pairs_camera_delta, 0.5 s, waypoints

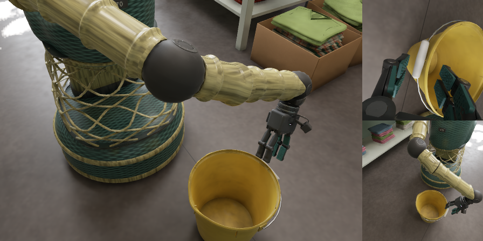R 289 108 941, -22 92 32, -80 2 -60, 58. Camera 1044, 0 -69 -72

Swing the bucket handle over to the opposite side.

position x=-17 y=+63 z=+20 rotation rx=+0.0 ry=+0.0 rz=-0.1
